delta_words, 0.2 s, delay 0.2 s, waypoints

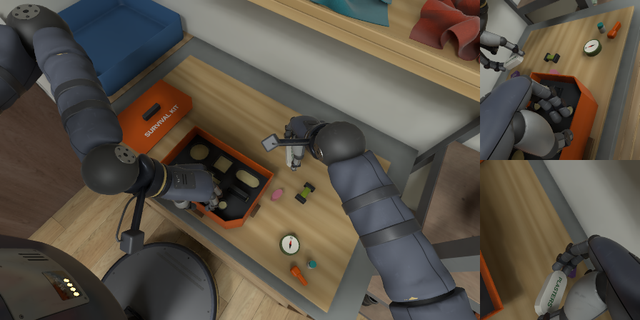R 150 505 293, 0 100 0, -1 0 100, 59, tips 15 -2 124, 24 72 125, 6 73 125, -10 41 58, -22 41 53. L -66 511 150, 0 100 0, -98 0 -20, 16, tips 14 -31 124, 24 -62 125, 6 -62 126, -10 -40 66, -21 -39 59. Base. Camera 642, 4 89 46, 100 -4 0

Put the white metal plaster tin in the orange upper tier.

R left 36 down 1 near 13 ccw 17 close 14t500508501i499497499m501495499r500500500l501500500 L right 0 open 1t500500500i500500500m500500500r500500500l499500499 B500500500
